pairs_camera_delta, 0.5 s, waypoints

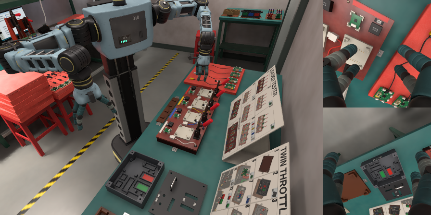R -241 29 688, 5 77 64, 78 -43 46, 112, tips 19 -66 131, 19 66 131, -19 66 131, -19 -66 131. L 234 -189 1128, -2 81 58, 3 -58 81, 59, tips 19 38 131, 19 -37 131, -19 -38 131, -19 37 131. Base. Camera 707, -5 -77 -64

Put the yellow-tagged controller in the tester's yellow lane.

R: position x=+0 y=+0 z=+0 rotation rx=+0.0 ry=+0.0 rz=+0.0 | L: position x=+154 y=-5 z=+34 rotation rx=+1.5 ry=+17.8 rz=+9.7 grip=+1 thumb thumb_x=+0 thumb_y=+0 thumb_z=+0 index index_x=+0 index_y=+0 index_z=+0 middle middle_x=+0 middle_y=+0 middle_z=+0 ring ring_x=+0 ring_y=+0 ring_z=+0
